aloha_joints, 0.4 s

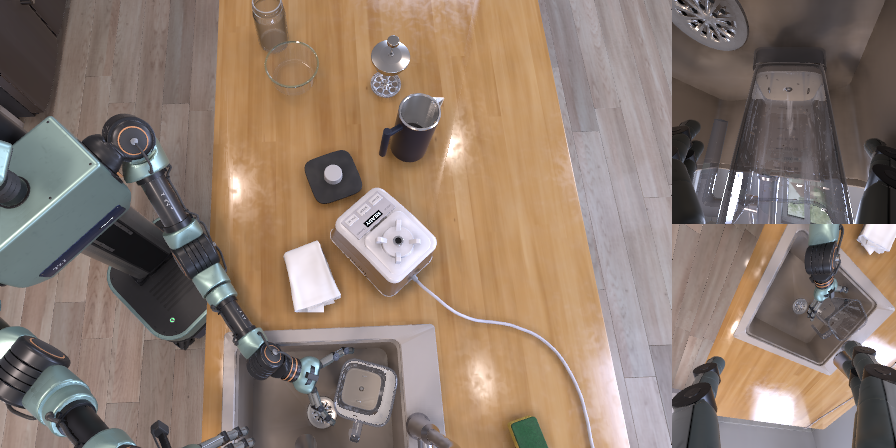R joints 105 -12 18 7 -107 -65, 700 -79 506, 24 11 -97, 16 97 15, 126, tips 0 -75 146, 12 74 147, -12 74 147. L joints 43 -16 47 -53 -48 -39, 793 168 125, 76 35 -54, -42 91 1, 126, tips 0 92 134, 12 -91 136, -12 -91 136. Torso joints 655. Camera 750 188 1426, -20 22 -96, 74 68 0
[0.751, -0.277, 0.827, -0.919, -0.836, -0.678, 1.00, 0.000, 0.092, 0.134, 0.012, -0.091, 0.136, -0.012, -0.091, 0.136, 1.832, -0.212, 0.313, 0.119, -1.874, -1.127, 1.00, 0.000, -0.075, 0.146, 0.012, 0.074, 0.147, -0.012, 0.074, 0.147, 0.655]

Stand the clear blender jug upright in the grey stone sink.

[0.728, -0.280, 0.870, -0.897, -0.843, -0.710, 1.00, 0.000, 0.092, 0.134, 0.012, -0.091, 0.136, -0.012, -0.091, 0.136, 1.831, -0.212, 0.313, 0.119, -1.874, -1.127, 1.00, 0.000, -0.075, 0.146, 0.012, 0.074, 0.147, -0.012, 0.074, 0.147, 0.655]
